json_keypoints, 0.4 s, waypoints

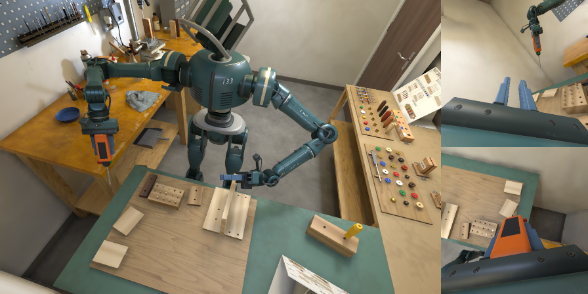R 493 -314 344, 44 13 -89, 43 -90 8, 42. L 438 141 287, 44 -86 28, -42 -47 -78, 20. Base. Camera 908 212 978, -66 -13 -74, -25 97 5
{"right": {"points": [440.5, -329.9, 450.6, 480.2, -286.7, 341.5, 506.7, -342.3, 346.5]}, "left": {"points": [385.4, 244.0, 253.6, 429.5, 132.0, 271.5, 446.4, 150.7, 302.4]}, "base": [0.0, 0.0, 0.000]}

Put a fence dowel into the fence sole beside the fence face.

{"right": {"points": [440.6, -329.6, 452.1, 482.0, -290.8, 343.2, 504.2, -337.5, 347.3]}, "left": {"points": [420.9, 215.1, 261.7, 434.0, 94.5, 270.2, 440.1, 104.4, 308.4]}, "base": [-0.1, 0.0, 0.000]}
